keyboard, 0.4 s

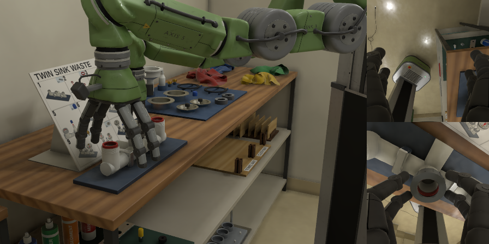R -135 393 1151, 0 100 0, -6 0 100, 55, tips 19 -36 147, 18 35 146, -18 36 146, -18 -35 146. L -119 280 716, 0 100 0, -82 0 57, 126, tips 18 74 147, 18 -74 147, -18 -74 147, -18 74 147. Base. Camera 492, 0 31 95, 100 0 0

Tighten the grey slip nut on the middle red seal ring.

R> d1 q17 x10 thumb 0 6 -1 index 0 -5 0 middle 0 -5 1 ring 0 6 1
